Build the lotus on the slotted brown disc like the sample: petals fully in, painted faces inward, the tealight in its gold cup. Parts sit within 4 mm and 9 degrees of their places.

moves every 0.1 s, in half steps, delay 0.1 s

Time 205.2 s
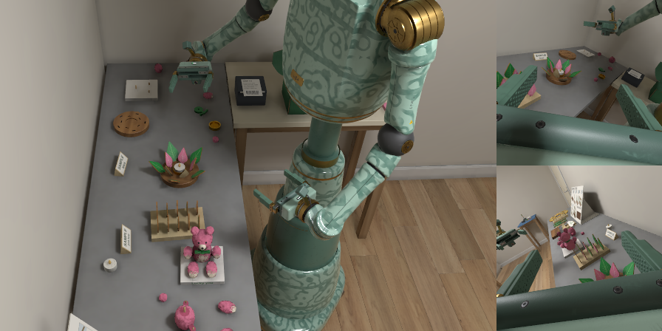C542 R465762625484507401403520517110e521704669 L532770532434507575575495566110e609715522

hold
B502504499
B506514495
B513528489
B519541484
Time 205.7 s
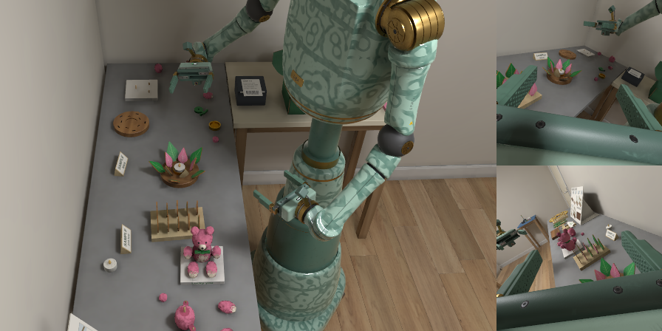C542 R465762623484506402404520517110e521704667 L532769529435508576575495566110e609715520

B523549482
R500498490 B524553480
B525554480
B523549481
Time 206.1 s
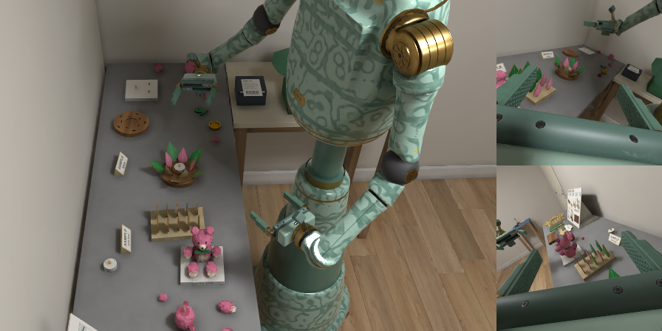C542 R469762605478507403405520523110e526704649 L530770507439507579579495561110e607715497

B519540485
B513529489
B506515495
hold
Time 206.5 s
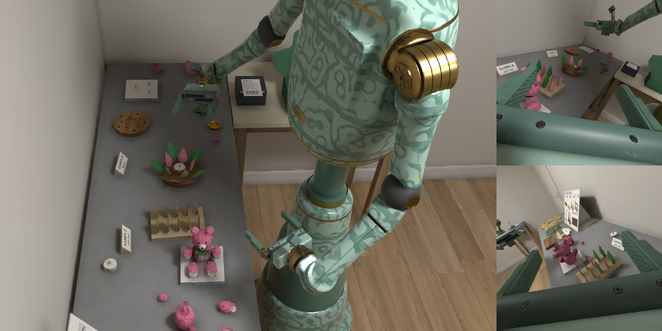C542 R470762591474507404406520527110e530704632 L528770492442507581581494558110e604715476

hold
hold
hold
hold
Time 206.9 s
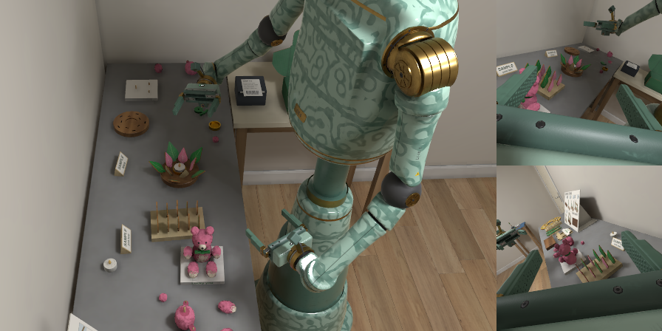C542 R470762593474506404406520526110e531704631 L528770494442507581581495558110e604715475

hold
hold
hold
hold
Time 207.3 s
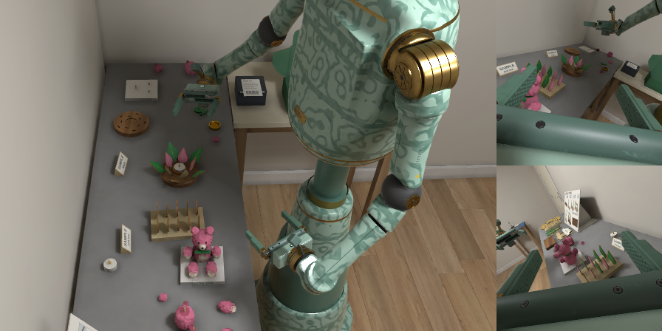C542 R470762593474507404406520526110e531704631 L528770493442507581581495558110e604715475

hold
L501476484500498500500
L505446468500496500500
L511416451500492500500
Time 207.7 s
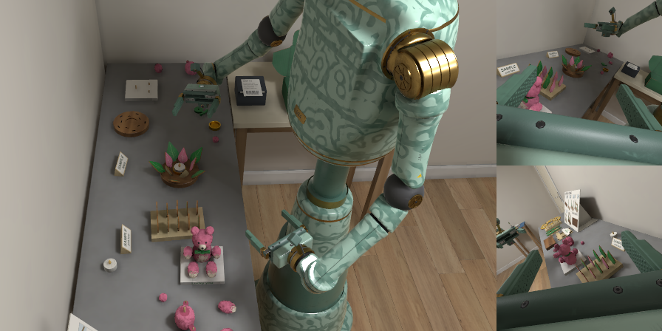C542 R470762592474507404406520526110e531704631 L528765490441508580580495559110e608714475

L511396441500488500500
L511382433500486500500e577476484
L511378431502484500500e567474484
L512378429502482502500e562472481
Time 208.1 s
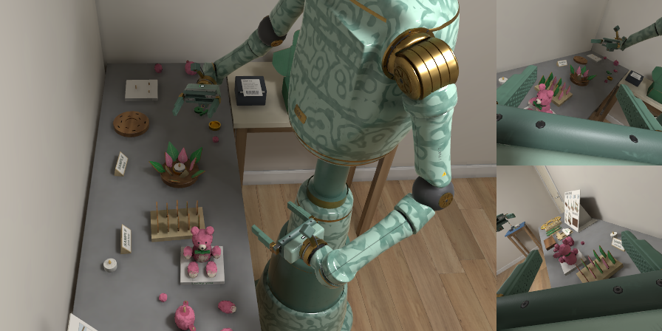C542 R470762592474507404406520526110e530704631 L530742476433508574574494567110e624709471

L509380430502482502500e556472478
L509380430502480500500e550472476
L509380430500478500500e544472477
L509380430500478502500e538470476
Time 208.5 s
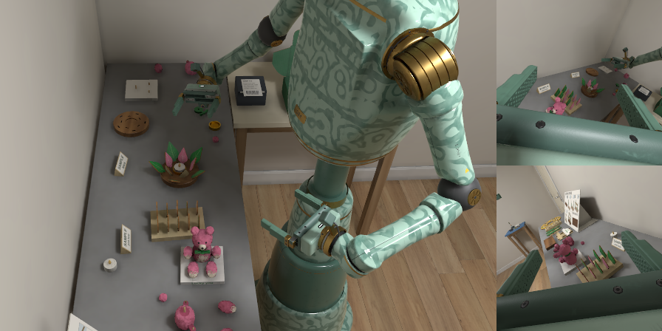C542 R470762592474507404406520526110e531704631 L532720464425509565565494576110e633705468

L510378428502478502500e533470472
L510380428502478502500e527470469
L510378428502478502500e524470464
L510378428502478502500e519468459
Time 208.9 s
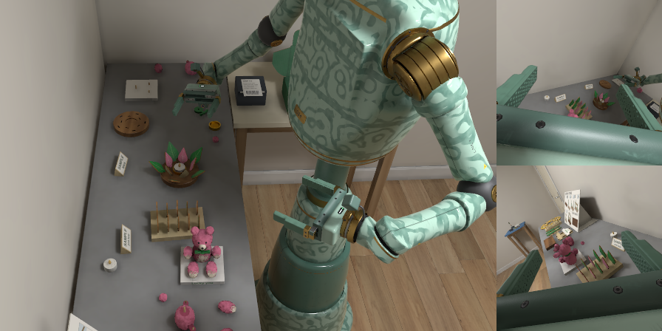C542 R470762592474507404406520526110e531704631 L534695449415508553552495585110e640698461

L510378428502478502500e516466454
L510380428500478500500e513462450
L510378428500480500500e508458444
L510378428502482502500
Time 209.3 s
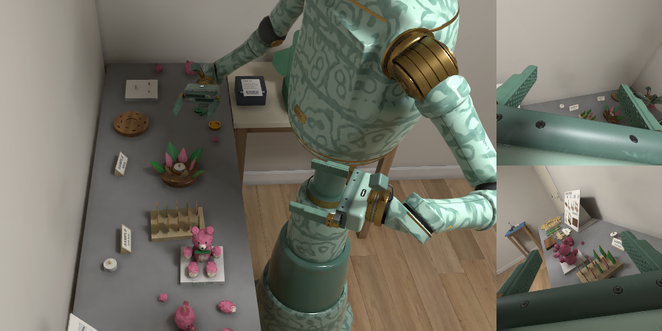C542 R470762592474507404406520526110e531704631 L537667432408509538537495593110e644688448

L510380428502482502500
L511382431500484502500
L510390437500486502500
L509412451502490502500
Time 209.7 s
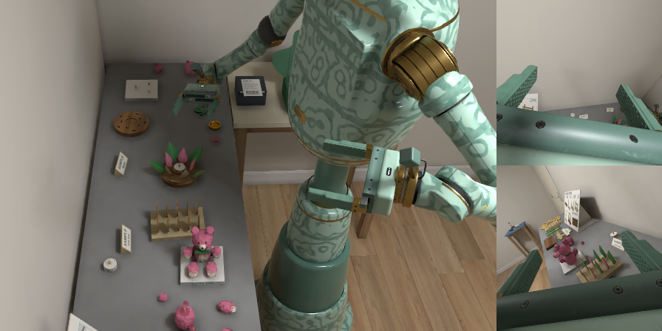C542 R470762592474507404406520526110e530704631 L539643418404508528527495596110e644676436

L506438464502494502500
L502466480500496502500
hold
hold
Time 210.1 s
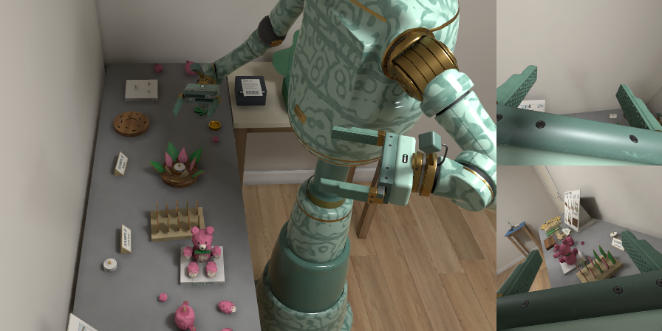C542 R470762592474507404406520526110e530704631 L539635413403507525524495597110e643671432

hold
hold
R502498500500500498500
R506494499499498494500
R512490503501496488500e525504508
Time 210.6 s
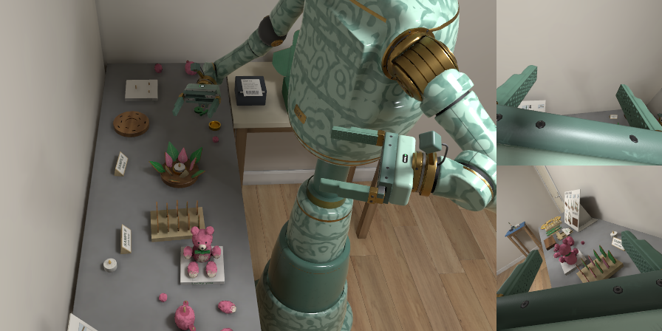C542 R471761592475507403406522526110e532704632 L539635413403507525524495597110e643672432

R515486507503496484500e535504510
R517482514506496481500e544504514
R519478525511498478500e551500517
R518478541518502475500e559498519
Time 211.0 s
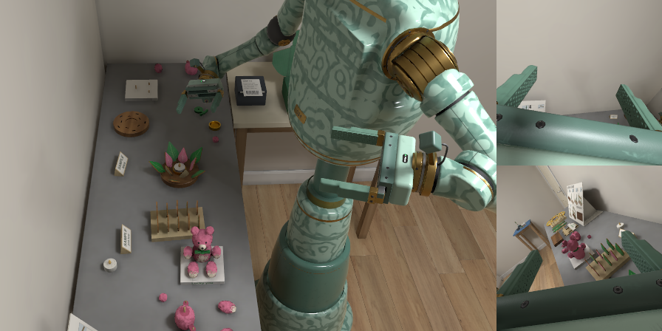C542 R474758595479515403409533525110e541705634 L539635413403507525524495597110e643672432

R518474559524508473500e565494520
R517470580533514472500e571490522
R517464598539522474500e575484523
R518458613544530475500e575478523
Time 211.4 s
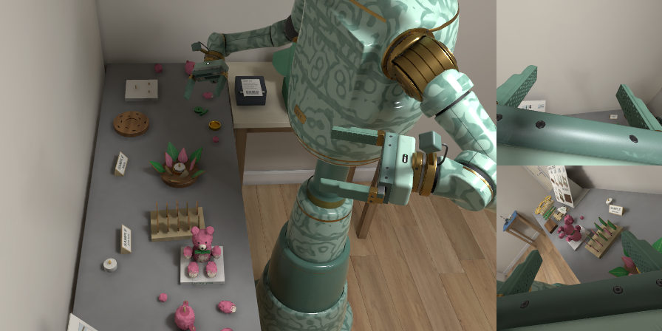C542 R478752611475540412420542542110e556702639 L539635413403507525524495597110e643672432

R520448625548538476500e575472523
R520438633551544481500e571470522
R522430634551546485500e566468519
R522422624547546490500e558466517
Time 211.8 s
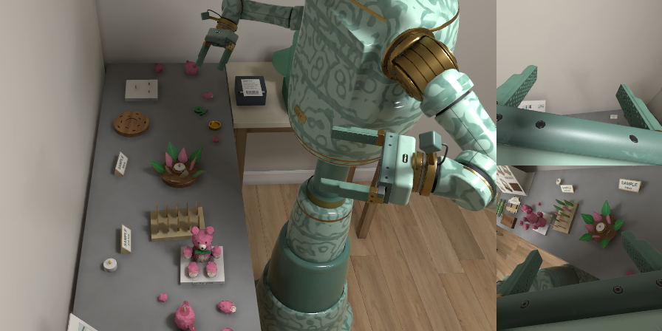C542 R482741636462569438441533573110e568698643 L539635413403507525524495597110e643672432

R523418611544546495500
R523422593537540500500
R519430572530532503500
R514444550522524503500
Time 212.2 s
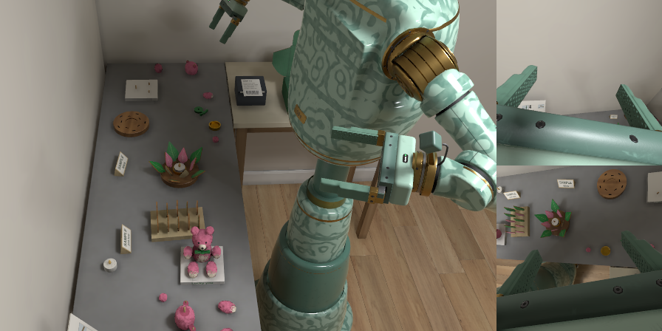C542 R487725658451584475468509594110e579691646 L540635413403507525524495597110e643672432

R508464530514516501500
R503486513
R499496504502502500500
R498500500
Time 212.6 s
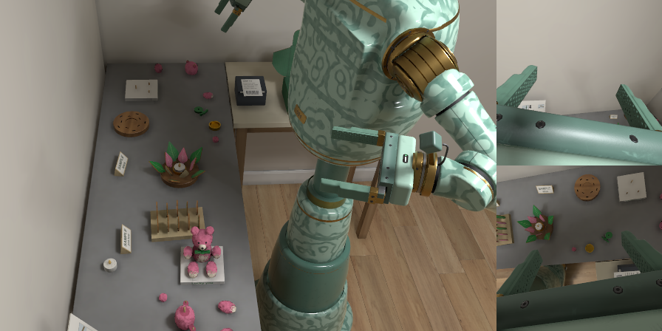C542 R488718664449585488477500597110e583688646 L539635413403507525524495597110e643672432

hold
hold
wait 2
R500504500e503496507 L500504500
R500512500e506496511 L500510500e500512500
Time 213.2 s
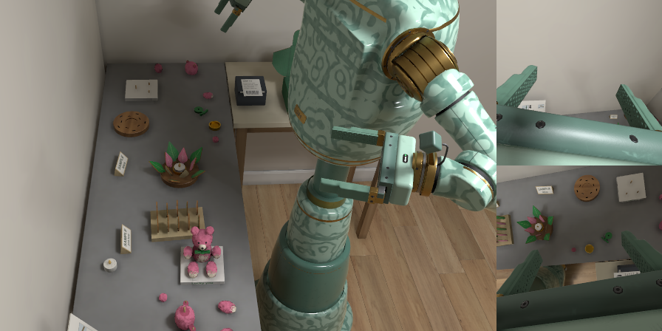C542 R488719664448585488478500597110e583688647 L539635413403507525524495597110e643672432

R500518500e508502512 L502518500e500518500
R500524500e506510511 L500524500e502524500
R500530500e506516510 L500532500e502530500
R500538500e506522510 L500538500e502534500
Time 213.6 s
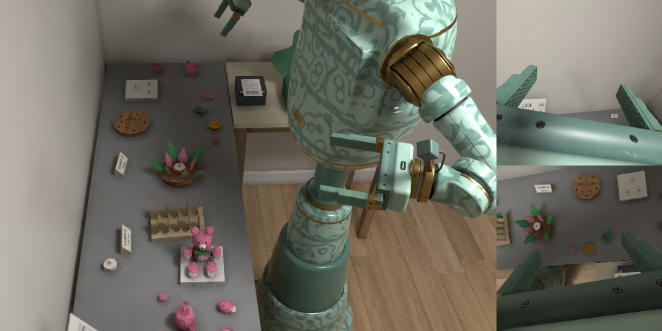C542 R488724664448585488478500597110e584690649 L540640413403507525524495597110e644677432

R500544500e505528507 L500544500e502540500
R500550500e505532507 L500548500e502544502
R500552500e505534505 L500552500e501546504
R500548500e503534505 L500548500e502544502
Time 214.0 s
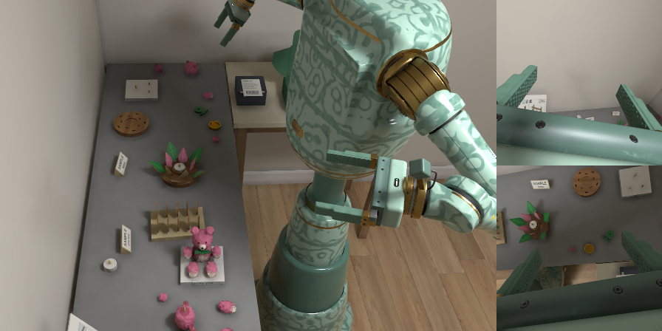C542 R488734664448585488478500597110e585696650 L540651413403507525524495597110e644686432

R500544500500498500500e503534505 L500544500e502542500
R500544500e503534505 L500544500e500542500
R500540500e501534504 L500540500e500540498
R500540500e501536504 L500540500e500540498
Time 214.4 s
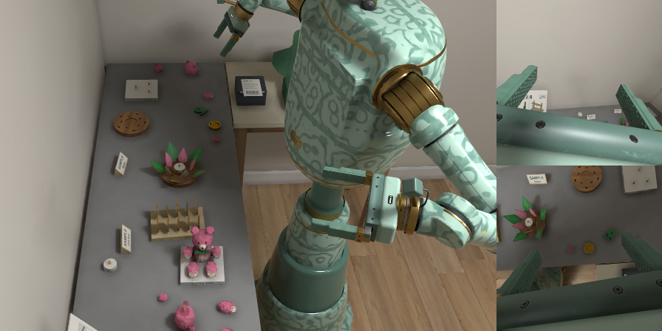C542 R488743664448585488477500597110e586701651 L540659413403507525524495597110e644693433

R500544500e502536502 L500544500e500542500
R500544500e502536502 L500544500e500542500
R500544500e502536502 L500544500e500542500
R500542500e502536502 L500542500e500542500
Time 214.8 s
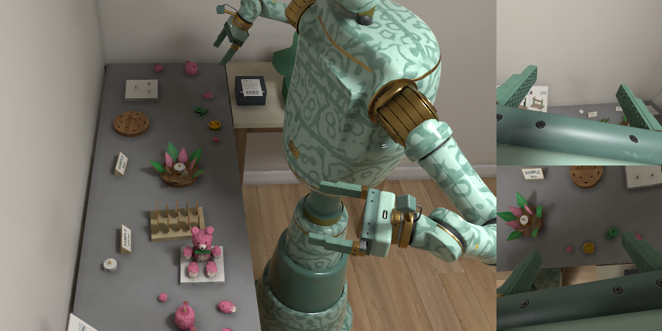C542 R488752664448585488477500597110e586709652 L540668413403507525524495597110e644702433

R500540500e502534502 L500540500e498540500
R500538500e502534502 L500538500e498540500
R500542500e500536502 L500544500e500542500
R500544500e500538502 L498544500e500544500
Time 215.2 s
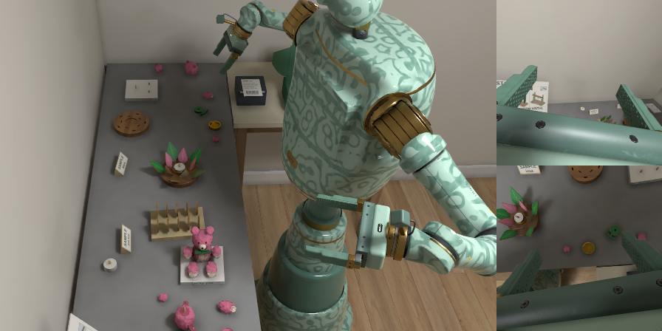C542 R488762664448585488477500597110e586719652 L540678413403507525524495597110e644713433

R500544500e500536502 L498544500e498544500
R500544500e500536502 L500544500e498544500
R500544500e500538500 L500544500e500544502
R500544500e500538500 L500544500e500542500
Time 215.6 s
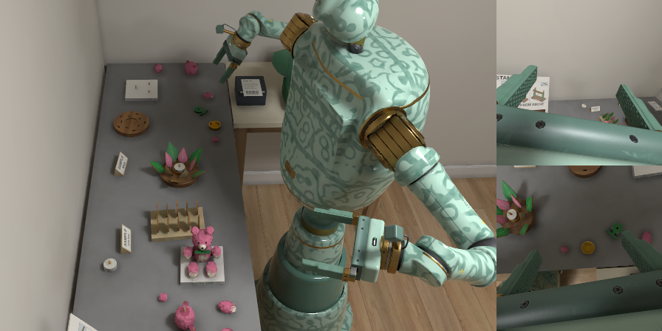C542 R488771664448585488477500597110e586726652 L539688413403507525524495597110e644722433

R500544500e500536500 L500544500e498544500
R500546500e500536500 L500546500e498546502
R500542500e500536500 L500542500e498544500
R500546500e498538500 L500546500e498544502
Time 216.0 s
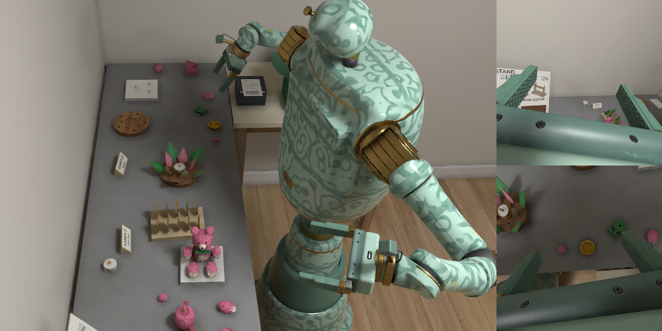C542 R488780664448585488477500597110e586732653 L539696413403507525524495597110e644729433

R500546500e498538498 L500546500e498544502
R500544500e498536498 L500542500e498542502
R500540500e498532500 L500540500e498540500
R500542500e498534500 L498544500e498542502
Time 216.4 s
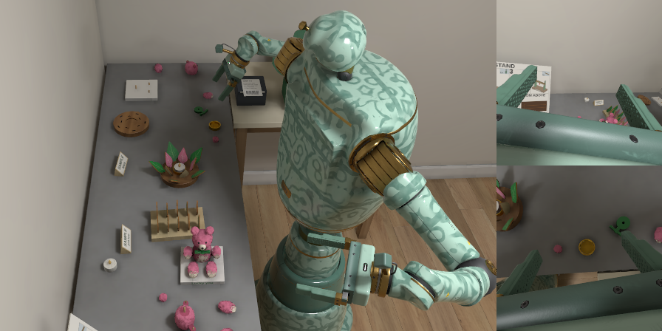C542 R488790664448585488477500597110e586742652 L539706413403507525524495597110e644741434

R500542500e498536498 L500544500e498544502
R500544500e498536498 L500544500e498544502
R500546500e498536498 L500546502e497546503
R500546500e498534498 L500546502e498544502
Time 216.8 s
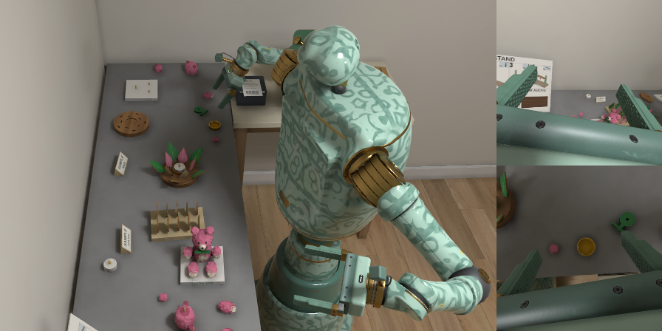C542 R488799664448585488477500597110e586749652 L539716413403507525524495597110e643750434

R500546500e498534498 L500546500e497544503
R500544500e498534498 L500544498e497544503
R500540500e498532498 L500540500e496542501
R500534500e498528498 L500534500e496540499
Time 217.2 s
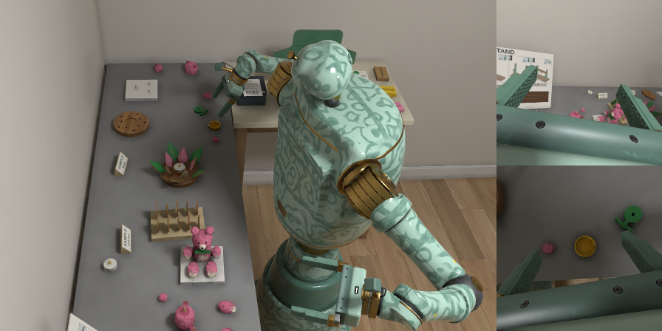C542 R488809664448585488477500597110e586756651 L539725413403507524524495597110e643759435

R500526500e498522498 L502526500e496532499
R500518500e500512500 L502518500e498520502
R502512500e500502500 L502510502e500510502
R502508500
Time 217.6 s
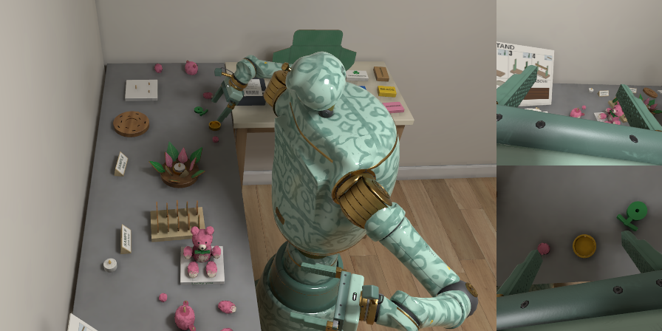C542 R488813664448585488477500597110e586759651 L540729413403507524524495597110e643764435

hold
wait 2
R500500500
hold
Re496524491
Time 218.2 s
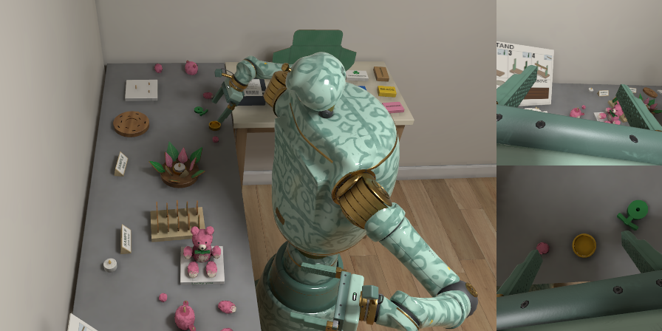C542 R488813664448585488477500597110e586759651 L540730413403507525524495597110e643764435

Re495554476
Re491570467
R500500500e487568466
Re481564467
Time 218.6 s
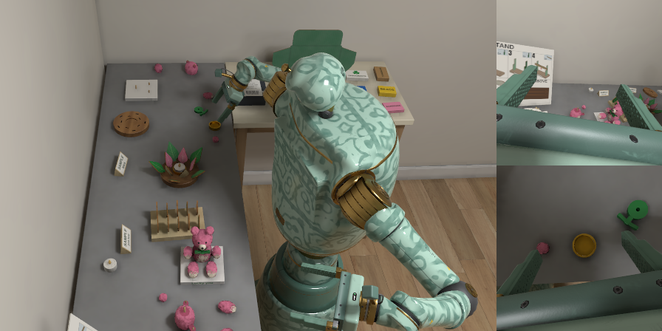C542 R488813664448585488477500597110e584771645 L540730413403507525524495597110e643764435

Re482552471
R500500500
hold
hold
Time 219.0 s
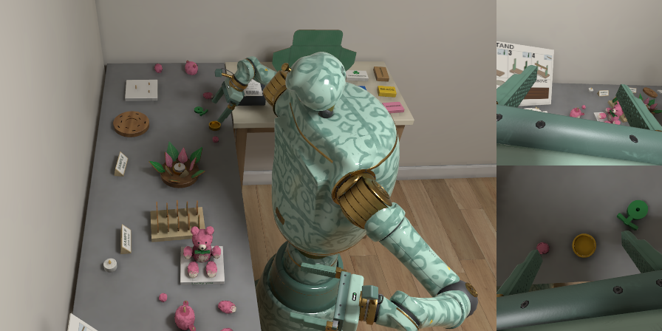C542 R488813664448585488477500597110e582778641 L540730413403507525524495597110e643764435

R500502500500500500460
R503516505500500500460
R505528507500502500470
R503524505
hold
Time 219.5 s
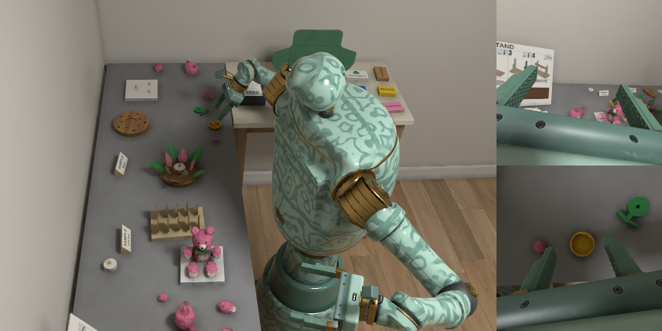C542 R489816665448585488477500597066e582779641 L540730413403507525524495597110e643764435

hold
hold
R496522499
R488544497
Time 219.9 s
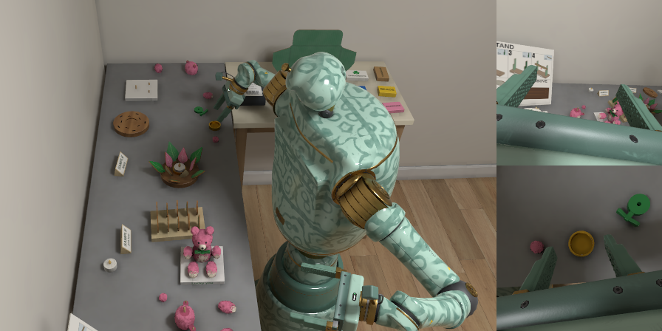C542 R489818665448585488478500597066e581780640 L540730413403507525524495597110e643764435

R486552497500498498500e482526490 L500500500
R489546495
R493534496
R494522499
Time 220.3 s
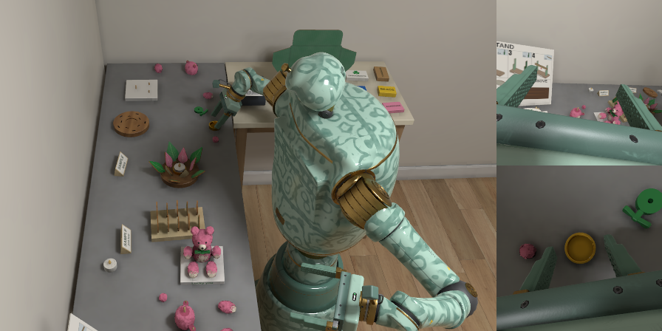C542 R486828664449585488477500597066e578784638 L539730413403507525524495597110e643765435

hold
hold
R500500500
hold
R500500500500500500460
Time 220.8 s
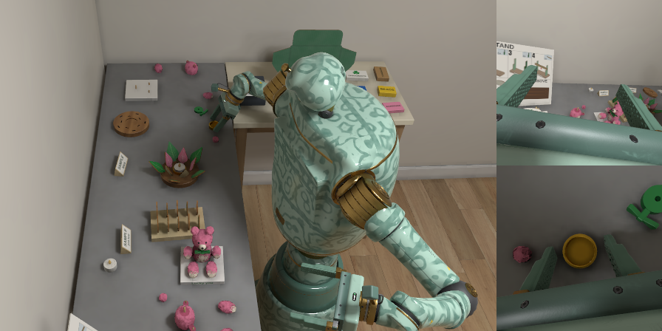C542 R486830664449585488477500597066e578785638 L540730413403507525524495597110e643765435

R500500500500500500460
R500500500500500500460
R500500500500500500490
R500500500500500500490
R500500500500500500490
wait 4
R500474500
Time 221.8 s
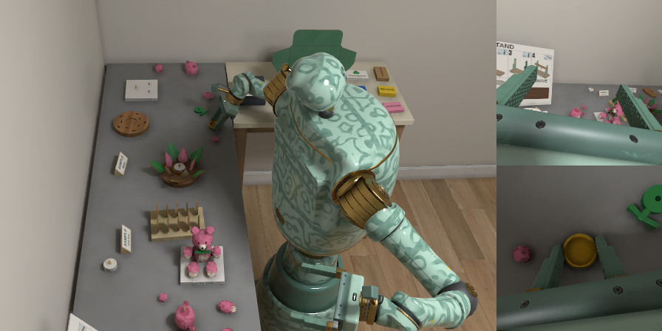C542 R486830664449585488477500597045e578785638 L540730413403507525524495597110e643765435

R494448499
R464438496
R429444497500500498500
R397458494501500494500e409492558
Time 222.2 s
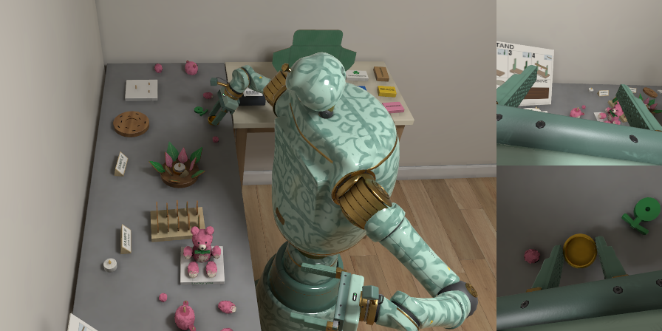C542 R481820663449585488477500597045e573781645 L540730413403507525524495597110e643765435

R381472492502500492500e388494555
R375482491502502492500
R377490491501502494500
R375496493503500495500
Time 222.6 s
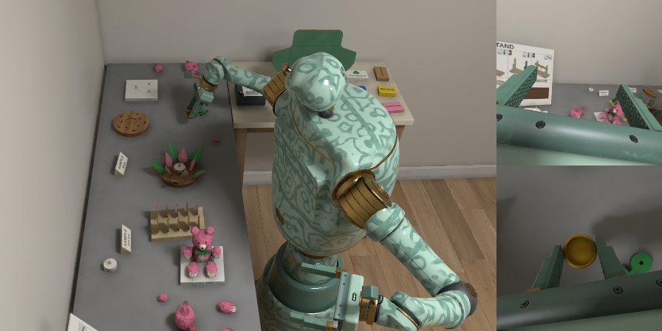C542 R456815662454588488477501597045e548778655 L539730413403507525524495597110e643765435

R373500492503500495500e370476514
R373506492503500495500e369474500
R375510491501500494500e370470488
R383514493501500494500
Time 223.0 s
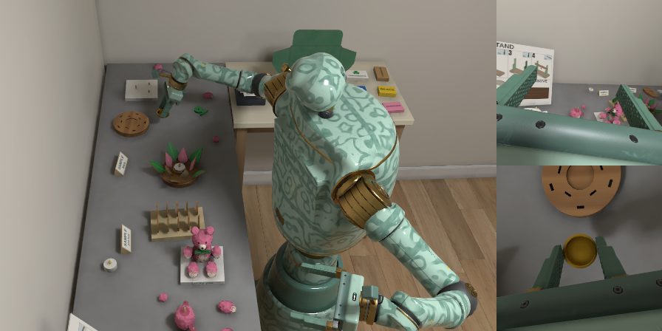C542 R430816660459591490477500597045e520772656 L539730413403507525524495597110e643764435

R393518495501502496500
R415516498502502498500e408474463
R439514497
R470508497
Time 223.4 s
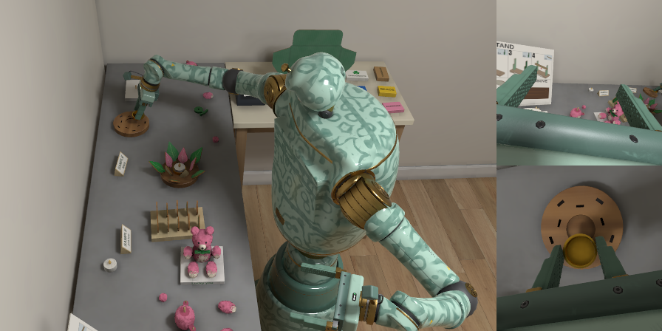C542 R409819659463592491478500597045e500766650 L539730413403507525524495597110e643764435

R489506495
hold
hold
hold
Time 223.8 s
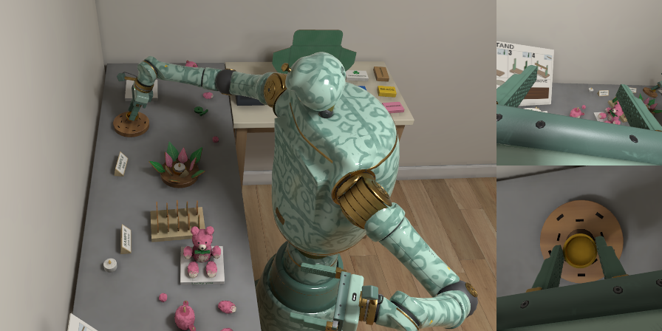C542 R407820659462592491477500597045e499766648 L539730413403507525524495597110e643764435

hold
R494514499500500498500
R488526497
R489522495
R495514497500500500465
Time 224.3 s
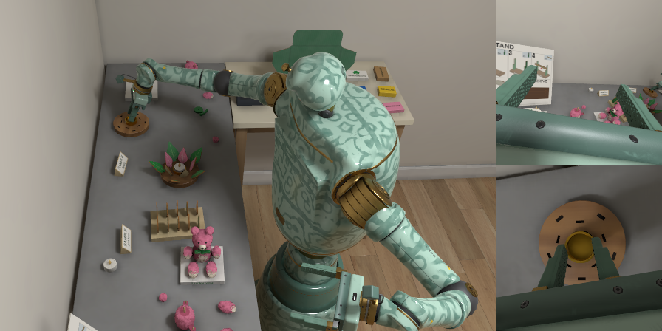C542 R405823658463592491477500597035e496767646 L540730413403507525524495597110e643764435

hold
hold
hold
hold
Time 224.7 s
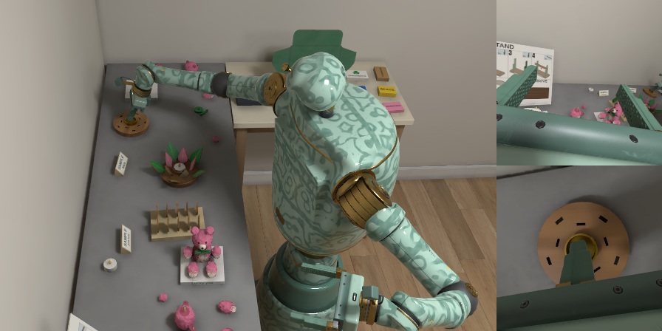C542 R405825658463592491477500597000e495768645 L540730413403507525524495597110e643764435

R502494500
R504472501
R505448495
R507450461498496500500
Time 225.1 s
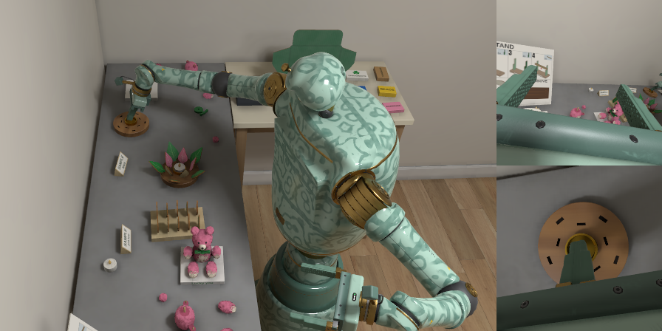C542 R405821658463592492477500597000e497766647 L539730413403507525524495597110e643764435

R509466422498490500540
R510486388498484500540e512516501
R510496369496480499540e505524489
R510502361496476499518e497516487
